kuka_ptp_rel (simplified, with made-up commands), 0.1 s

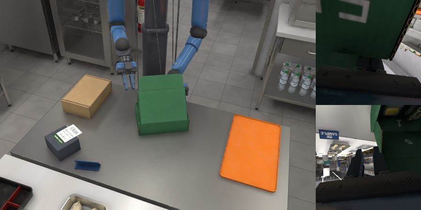R joints -8 -23 128 4 -52 -12, 459 -152 193, 78 16 -61, -27 96 -10, 23. L joints -34 -15 83 -111 -46 121, 486 118 114, 99 13 -2, -13 99 -2, 6. Torso joints 816. Base. Camera 1646 -105 1111, -75 6 -66, 5 100 3

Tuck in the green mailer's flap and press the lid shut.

R: PTP_REL {A1 0.93, A2 2.40, A3 0.73, A4 1.20, A5 -4.72, A6 -4.71}
L: GRIP(4.2)
